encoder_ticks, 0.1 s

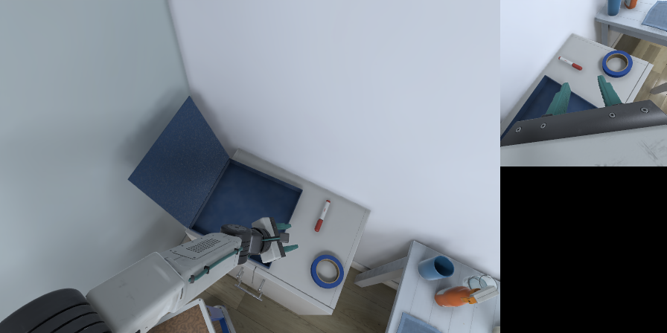R joints 67 14 134 64 -25 144, 369 -567 180, -10 -74 -67, -98 18 -5, 52. Camera 239 -365 1048, 40 -20 -89, -44 -90 1
2813,2203,3577,2772,1764,3687,52

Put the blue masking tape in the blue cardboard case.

2837,2286,3537,2776,1702,3724,52
